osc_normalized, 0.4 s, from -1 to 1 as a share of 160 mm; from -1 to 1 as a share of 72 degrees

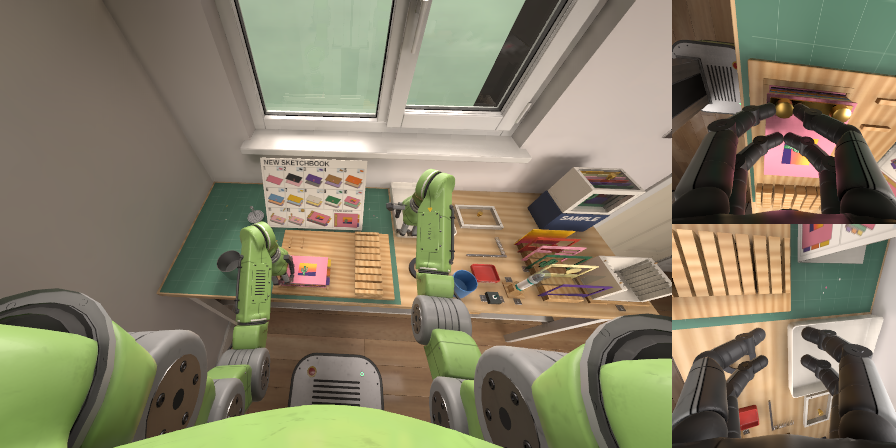R 574 -215 189, 25 4 -97, 97 -1 25, 39, tips 19 -28 147, 18 28 147, -18 28 147, -18 -28 147. L 415 192 70, 2 -14 -99, 100 8 1, 17, tips 18 17 147, 18 -17 147, -18 -8 144, -18 8 143. Base. Head 2 55. Camera 105 3 833, 58 2 -82, 4 -100 0

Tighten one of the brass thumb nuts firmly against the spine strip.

[0.000, 0.000, 0.000, 0.000, 0.000, 0.000, 0.37, 0.000, 0.000, 0.000, 0.000, 0.000, 0.000, 0.000, 0.000, 0.000, 0.000, 0.000, 0.000, -0.007, 0.004, 0.000, 0.001, 0.000, -0.044, 0.97, -0.003, 0.009, 0.003, 0.000, -0.008, 0.006, 0.000, 0.000, 0.000, 0.000, 0.000, 0.000, 0.000, 0.000, 0.000, 0.000, 0.000]
